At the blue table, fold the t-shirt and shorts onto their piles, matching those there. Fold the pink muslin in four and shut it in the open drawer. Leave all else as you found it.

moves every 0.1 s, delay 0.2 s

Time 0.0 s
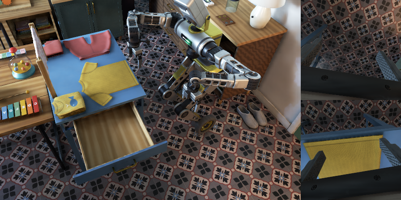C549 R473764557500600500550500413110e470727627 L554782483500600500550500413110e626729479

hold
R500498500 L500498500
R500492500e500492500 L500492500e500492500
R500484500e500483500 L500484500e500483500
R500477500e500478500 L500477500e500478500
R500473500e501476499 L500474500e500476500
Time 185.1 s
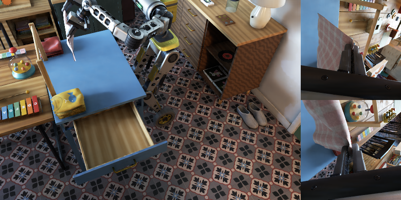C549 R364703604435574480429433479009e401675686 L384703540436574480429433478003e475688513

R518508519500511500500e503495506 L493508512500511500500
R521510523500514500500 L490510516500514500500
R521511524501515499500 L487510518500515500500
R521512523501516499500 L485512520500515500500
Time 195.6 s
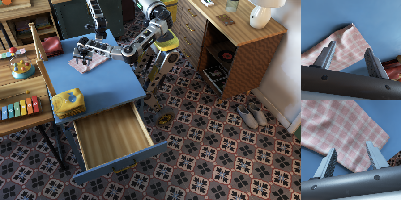C549 R403766604479595522507479598059e398690658 L386771562477594525403478492059e467718522

R462500493492515497504 L495499503498485492504
R463502491492514497500 L495500503498484492500
R464504491492514497504 L495502504497484492504
R465505490492513497500 L495502504497485493500
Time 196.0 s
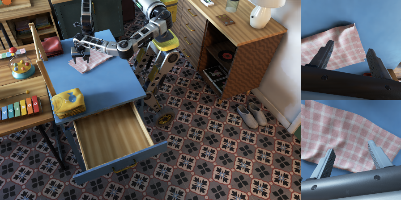C549 R386766601487598513528491595067e397693664 L384770563484597517405490469067e460715528

R467506488493513497500 L495503504497486494500
R470507487494513497500 L495504503497487494500
R473508487494512497500 L495505503497487495500
R476509487495511497500 L495505503497488495500
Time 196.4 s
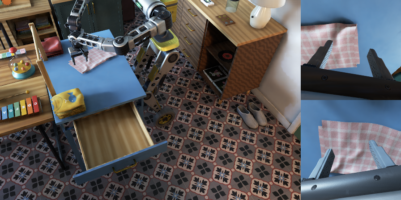C549 R371768596494600505547499588071e397699661 L382771565491599510414497449071e455714535

R478509487495510497500 L496505503497489496500
R481509487496509497500 L496505503497489497500
R483509487496509497500 L496506503497490497500
R485508488497508497500 L497506502497492497500
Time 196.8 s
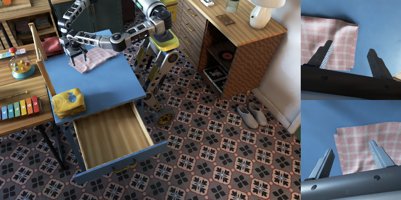C549 R361772591500600498561502579071e400704652 L380774566496600504424500434071e451714543

R488508490497507498500 L498505502497493497500
R494504494498504499500
R498501498 L499500501500499500500
hold
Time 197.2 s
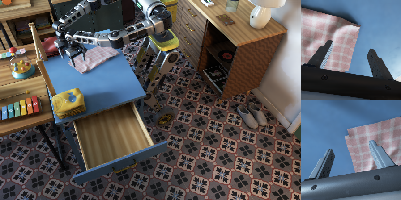C549 R357775587503600494568502573071e405709641 L379776567500600500431500427071e448714548

hold
L500501500
R499505500e500505499 L500506500e500503500
R500513500e500513499 L500513499e500512500
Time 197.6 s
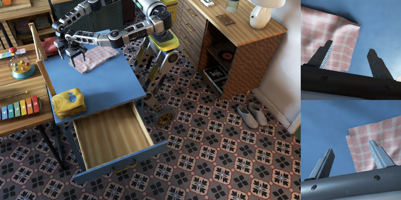C549 R356775586503600494568503573071e405709641 L379776567500600500432500427071e448714548

R500520500e501518499 L500519500e500518500
R500521500e501519499 L500521500e500519501
R500517500e500517500 L500517500e500517500
R500509500e499511501 L500509500e499512498
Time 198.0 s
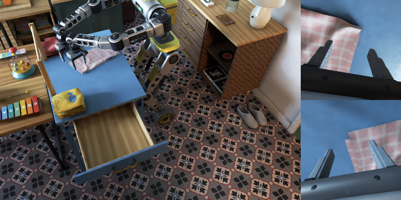C549 R356783586503600494568503573071e405716640 L379783567500600500431500427071e448721549

hold
hold
hold
hold
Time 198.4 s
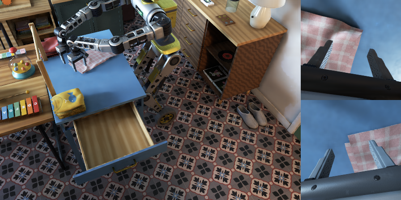C549 R356785586503600494568503573071e405719641 L379786567500600500431500427071e448724548

R503502499501500500494 L501502498500499500496
R506503497501500500488 L503503495500499500491
R507505496 L504505493
R506507497501500500493 L504507493500500500494
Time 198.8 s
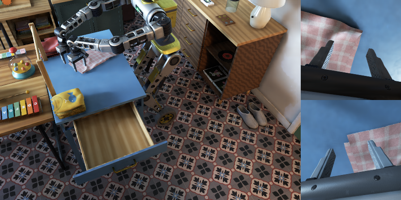C549 R358786586503600495568502573059e405719641 L380786566500600500432500427062e449724547

R504509498 L503508495
R502508498 L501508498
R501506499 L500506500
R500504500 L500504500
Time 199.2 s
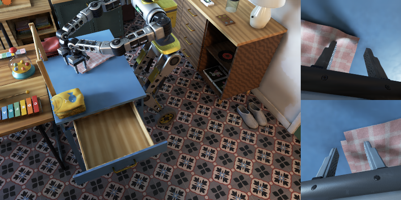C549 R360789585503600495568501573052e405720640 L381789564500600500432500427056e450725545

R500503500 L500503500
R500503500500499500494 L500502501500500500493
R501503501 L501501502
R502503503500500500489 L502501502500500500486
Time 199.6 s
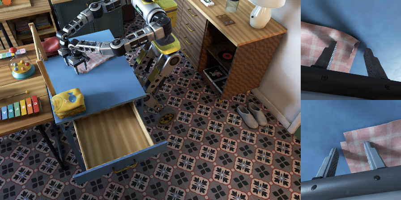C549 R360790585503600495568501574051e406721639 L381791564500600500432500427056e450726546

R503503503 L503501502
R503503503500500500493 L503501503500500500479
R503503503 L503501503
R502503503500500500494 L502501503500500500492
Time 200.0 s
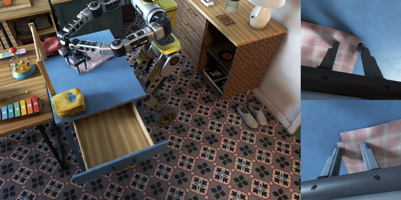C549 R361790586503600496568501574032e404720642 L382791565500600500432500427035e451727545

R502503504 L502501503
R502503503500500499493 L503501503500500500493
R503503503 L503501503
R503503503500500500494 L502501503500500499493
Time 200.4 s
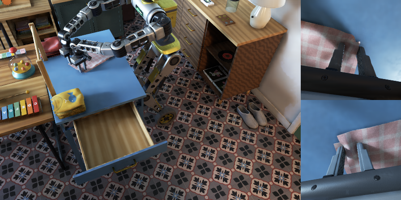C549 R362790587503600496568501574019e403720644 L383791566499600500432500427020e451727544

R503503504 L502501503
R502503504500500500494 L503501503500500500493
R503503504500501500494 L503501503500500500493
R503502504500500500495 L503501503500500500495
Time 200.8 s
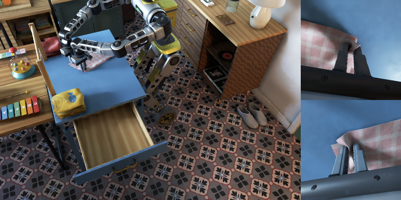C549 R363790588503600496568501574004e402719647 L384791568500600500432500427010e451727543

R502502504 L502501502500500500495
L501501500500500500495
L500501500
hold
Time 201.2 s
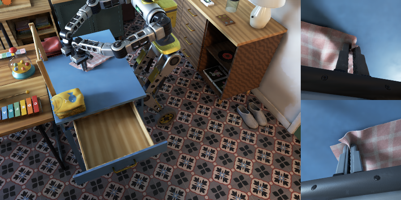C549 R364790589503600496567501574003e401719650 L385791569500600500432500427010e452727542

hold
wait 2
R499500499502501500514
R497498497503501500520
R497496496503500500500
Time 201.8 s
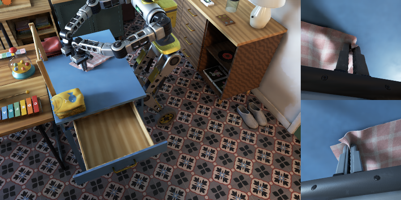C549 R363790589503600497568501573014e401719649 L385791569500600500432500427010e452727542

R497495496503499499509
R497497495503500498500
R498500495502500498500
R499503496502500498500
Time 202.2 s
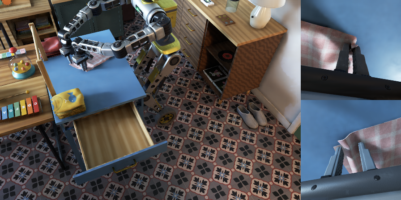C549 R362788587505600501568496573032e405719640 L385791569500600500432500427010e452727542

R500504499502500498500
R501505499
R500505500500500500497
R500503501e496500503
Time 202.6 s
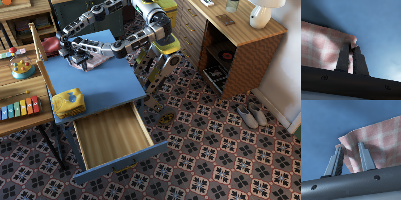C549 R362790586507600503568493573032e411722632 L385791569500600500432500427010e452727542

R501503502501500500495e492499513
Re491499513
R502503502500500500496
R503503503
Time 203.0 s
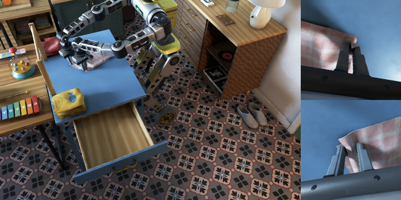C549 R362790586507600503568493573025e410722633 L385791569500600500432500427010e452728542

R503502503500500499496
R502502502
R502502502501500499496
R502502503
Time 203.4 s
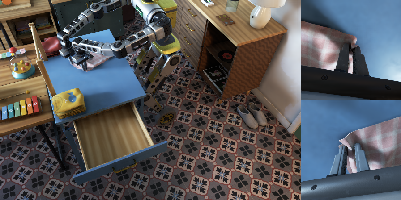C549 R363790587506600503567493574018e407721637 L385791569500600500432500427010e452727542

R502502503500500500493
R503503503500500500493
R503502504500500500495
hold
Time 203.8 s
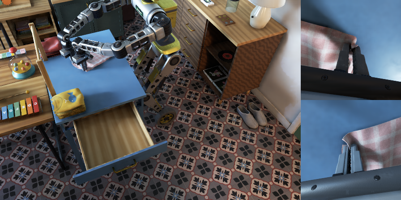C549 R364790588506600503567493574004e405720640 L385791569500600500432500427010e452727542

hold
hold
R500500500500500500511
R500497499500500501520
R499494499
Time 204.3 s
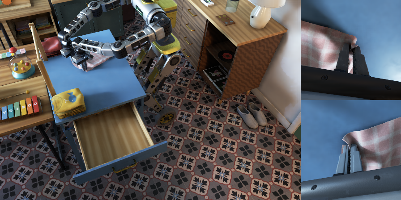C549 R364790588506600503567493574003e404720642 L385791569500600500432500427010e452727542

R498492499500501501515
R499491499
R500492500499500500513
R500495501
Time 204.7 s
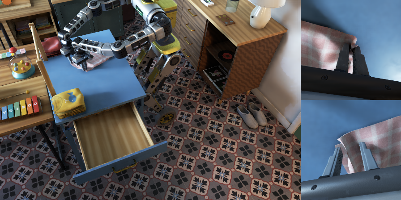C549 R364788588505600503568494573038e404718643 L385791569500600500432500427010e452727542

R501497501499500501500
hold
hold
hold
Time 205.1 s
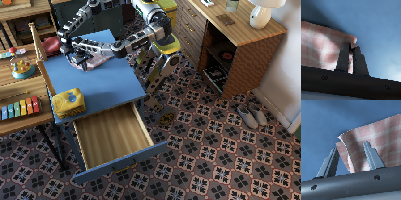C549 R364785588504600502568496573051e402717645 L385791569500600500432500427010e452727542

R500505499499500500492
R499509498499500501490
R499511498
R500511499
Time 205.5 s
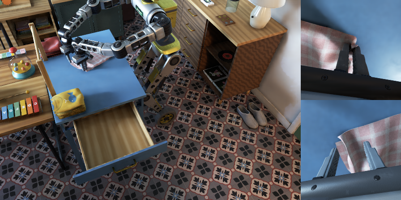C549 R364787588504600501568497573041e402718645 L385791569500600500432500427010e452727542

R499509500
R499507500499500500495
R501505501
R502505502500500500497
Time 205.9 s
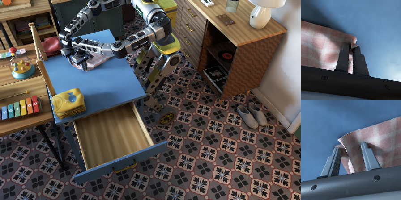C549 R364790587503600501568498573036e403720644 L385791569500600500432500427010e452727542

R502505502
R502505503501500499495
R503505503
R503505503501500499495
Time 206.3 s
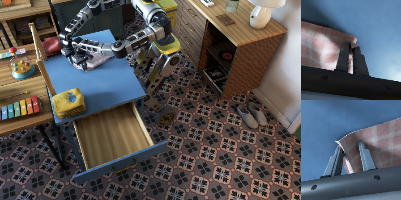C549 R364790588502600500568498573028e403719646 L385791569500600500432500427010e452728542

R503505503
R503505503500500499495
R503505504
R503505504501500499496
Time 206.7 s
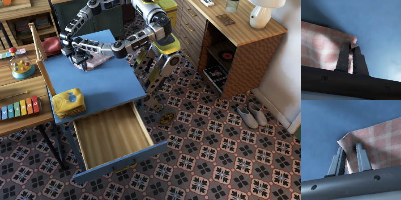C549 R364790588502600501568498573023e402719646 L385791569500600500432500427010e452728542

R503505504
R503504504501500499493
R503504504501500499493
R503503504
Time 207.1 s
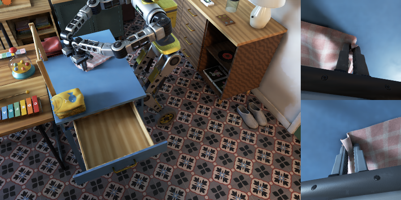C549 R366790589503600501568497573005e401719648 L385791569500600500432500427010e452728542

hold
hold
hold
hold
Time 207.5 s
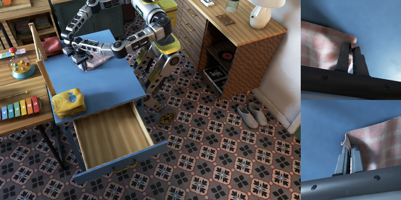C549 R366790590503600501568497573005e401718650 L385791569500600500432500427010e452727542

R503496503499500500500 L501494501
R504488504 L503486503499500501500
R504483505499501501500 L505482505498500502500e501489492
R506483504499501501500 L506483505
R505483505498501502500 L506484504499501501500
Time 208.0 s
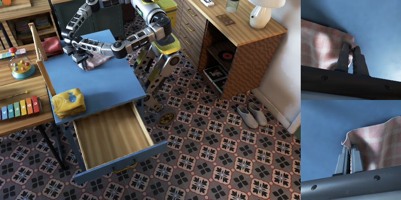C549 R367787591503600500568498573004e399715654 L386787570499600499432498427010e452725540

R506484506 L506484506499501501500
R507484506498500501500 L507484507498500501500
R507485506498500501500 L507485506498500501500
R505491504 L504491504
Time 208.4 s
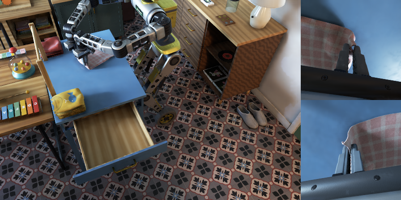C549 R370780594500600498569501573004e397710661 L389779572497600497431495427010e453722537

R502497501 L502497501
R500500500
hold
R501499501 L500499501
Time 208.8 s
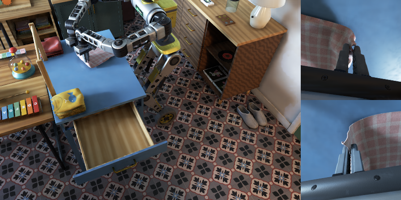C549 R372776595499600496569503572004e397709664 L391776573496600495432494427010e453721536

R504494503499501501500 L504494504499501501500
R507487507498501502500 L508488508499501502500
R510485509498501502500 L511485509498501502500
R511485510498501502500 L512485510498501502500
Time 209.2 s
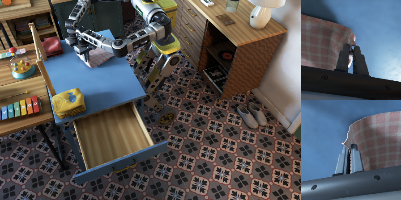C549 R373774596498600495569505572004e396707667 L392774575495600495431492428010e454719535

R512486510498501502500 L512486511498501502500
R513487511498501502500 L513488511
R514489512498501501500 L514489512498500501500
R514490512498500501500 L515490513498501502500e499492500
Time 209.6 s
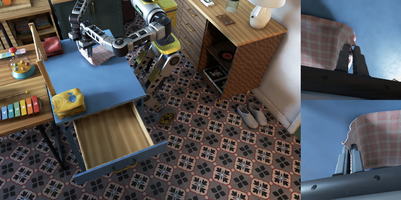C549 R378768601494600492570510571004e396703676 L397768579491599492430488429010e454717534

R514492512498500502500 L515491513498501502500
R515493513498501502500 L515493513498501502500
R516495514498501502500 L516495514498501502500
R515496514498501502500 L516497514498501502500
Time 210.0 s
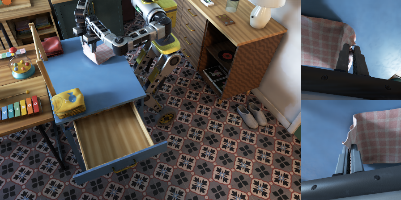C549 R384764605492599489570513570004e397701682 L403764584488599489430484430010e454715534

R515499513498501502500 L516499514498501502500
R516500513498501502500e504496517 L516500515498501502500
R516502514498501502500 L516502515498501501500
R515503513497501502500 L516503514498500501500
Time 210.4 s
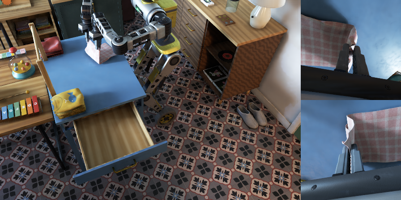C549 R392762612488598486571519568004e399699692 L411762591484598486430479432010e453714535

R515506513497501502500 L515505513498500502500
R514507513 L515507513498501502500
R514508512498501501500 L515509512498501502500
R513510511498501502500 L514510512498501502500
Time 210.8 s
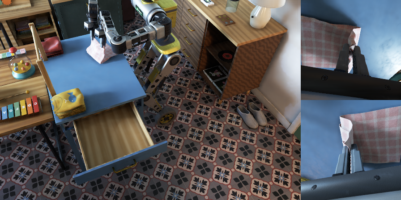C549 R399764618484597482571524566004e401700700 L418764597481597483430475433010e452715539

R512511510498500502500 L512511511498501502500e496502508
R511511510498501502500 L511512510498501502500e495495509
R511512509498501502500 L511512510498501501500e495492508
R510513508498501502500 L511513509498501501500e495496510
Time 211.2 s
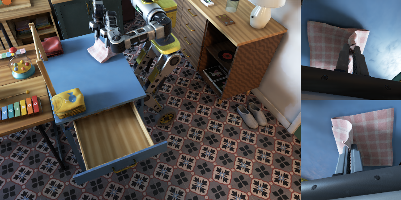C549 R404768623481596479571528565004e402703705 L424769602478595480430470435010e450716542

R509514508 L509513508
R508514508498500501500 L508514507499501502500
R507514506498500502500 L508514507499501502500
R507514506498501502500 L507514506498500501500
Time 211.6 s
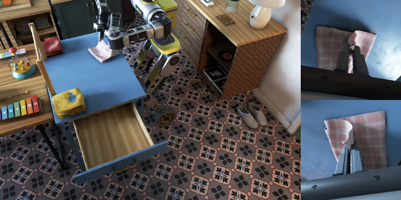C549 R409774626478595477571532563004e404707708 L428774606475594478430467437010e448716547

R506514505e500505503 L506514505498500501500
R505513504499500501500 L505513504
R503508502 L503508503500501501500
hold
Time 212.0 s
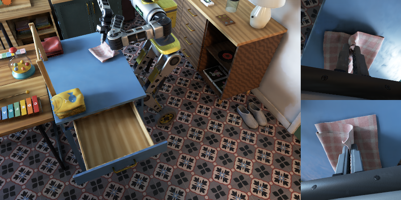C549 R411780628476594474571535561004e404710709 L431780608473593476430464438010e447719550

hold
hold
R500504502500501500500 L502504502
R501509503501501500500e501510500 L504508505500500499500
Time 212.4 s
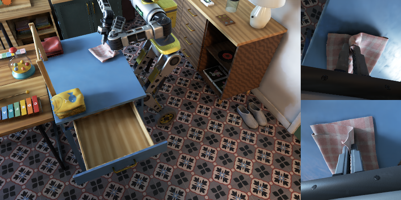C549 R412782629476593474570536561004e404711709 L432782609472593476430463439010e447720550

R501509503503500498500e500510500 L504508505502500497500
R501507502504500496500e499506497 L502506503504500495500
R501505501506500493500 L501505501507500493500
R502503501508500491514 L501503501509500491514
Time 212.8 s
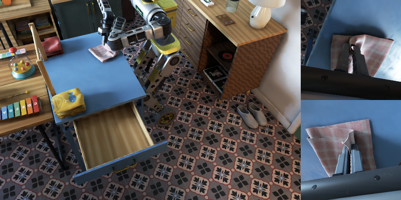C549 R412785630478595478572531562004e404714709 L433785611476595479428468438010e447722551

R503501502508500491500 L503501502508500491509
R505500504508500491510 L505501504508500491504
R505500505508500492500 L506501505508500492500
R506501505507500492500 L506501505507500492500
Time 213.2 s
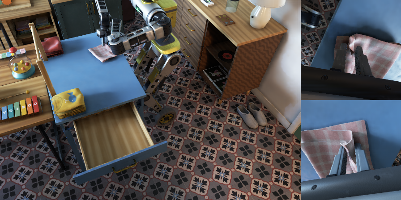C549 R414786631492599489575513565029e402713705 L435786612490599491425486435028e450725545

R504501503504500495500 L503500503504500495500
L501500501
hold
hold
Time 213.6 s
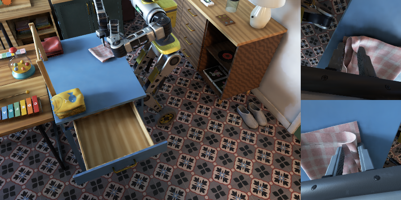C549 R415787633499600496576503565029e401713703 L436786613497600497425496434028e451727543

R500500501505500495500 L500500501505500495500
R501501501510500491500 L501500501509500490500
R503501501510499490500 L502501501509500490500
R505502504507499491500 L504502504508500492500
R506501506504500495500 L507501506505500495500
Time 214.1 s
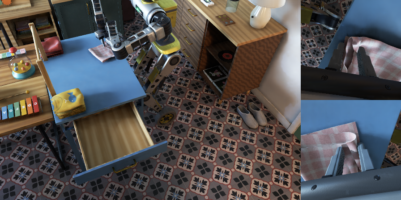C549 R416787633510599507575488565029e400713698 L437786613508599507425511435028e453729540

R508500507e501498502 L508501507501500498500
R509500508e501495506 L509500508
R508501508e502499505 L509500508
R508500507 L508500507
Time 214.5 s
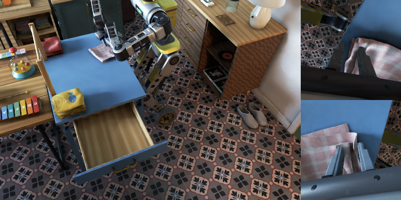C549 R419787636514598510574483565029e400712698 L440787616513599511426517435028e454731541

R508499507 L508500507
R509500508 L509500507
R508499507 L508498508
R508496507 L508496507
